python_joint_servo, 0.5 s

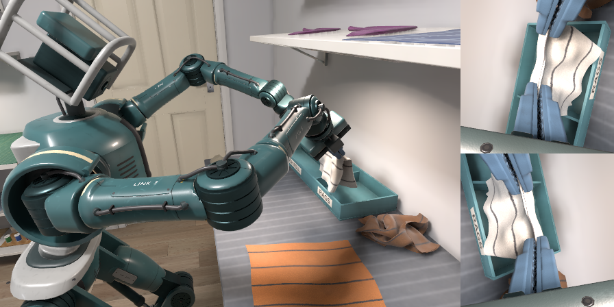R joints 98 25 -87 77 77 -55 -43, 659 -37 180, 61 38 -69, 74 3 67, 2. L joints 120 18 -122 79 94 -38 -29, 656 38 175, 64 -29 -71, -75 -3 -67, 3. Torso joints 266. Base. Camera 303 -709 498, 10 92 -39, 99 -13 -7
right.servo_j([1.703, 0.432, -1.512, 1.343, 1.350, -0.960, -0.751])
right.gripper.move(0.002)
left.servo_j([2.093, 0.312, -2.132, 1.376, 1.645, -0.662, -0.506])
left.gripper.move(0.003)
torso.move(0.266)
base.move(0.000, 0.000, 0.000)

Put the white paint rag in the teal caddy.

right.servo_j([1.627, 0.292, -1.482, 1.021, 1.367, -0.844, -0.972])
right.gripper.move(0.003)
left.servo_j([1.929, 0.223, -2.091, 1.084, 1.637, -0.611, -0.658])
left.gripper.move(0.000)
